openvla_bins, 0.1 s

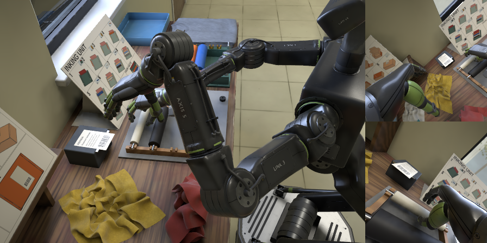R -151 -3 1154, -32 66 68, -94 -33 -13, 40, tips 15 19 124, 23 74 125, 6 74 125, -10 40 66, -22 39 60. L -107 -19 770, 4 74 68, 95 18 -25, 96, tips 15 12 123, 21 -106 124, 4 -106 125, -13 -107 122, -28 -104 102. Base. Camera 829, -5 -74 -67

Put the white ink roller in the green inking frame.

128 131 131 128 128 128 90 128 130 128 128 126 128 128 125 128 128 128 128 128 128 128 128 128 128 128 128 128 255 128 128 128 128 128 128 128 128 128 128 128 128 128 128 128 128 128 128
